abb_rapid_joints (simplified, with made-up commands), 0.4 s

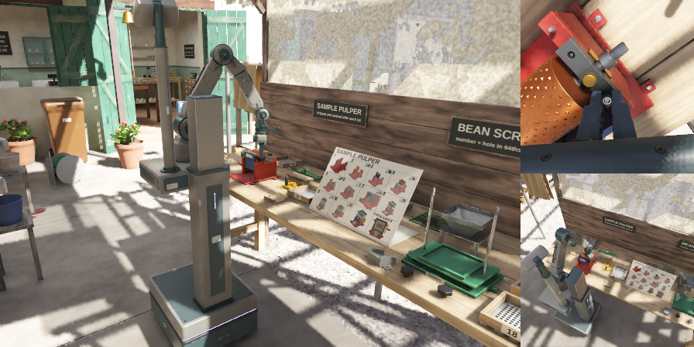R joints 95 24 -10 128 10 29 9, -33 -375 140, 1 0 -100, -84 54 -1, 9. Torso joints 570. Base. Camera -1581 695 652, 78 -54 -31, -57 -82 0
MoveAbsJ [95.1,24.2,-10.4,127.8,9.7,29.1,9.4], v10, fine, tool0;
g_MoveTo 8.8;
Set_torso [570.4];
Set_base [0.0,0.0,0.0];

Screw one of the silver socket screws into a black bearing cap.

MoveAbsJ [82.3,26.2,-25.3,127.6,22.6,30.5,53.5], v150, fine, tool0;
g_MoveTo 0.0;
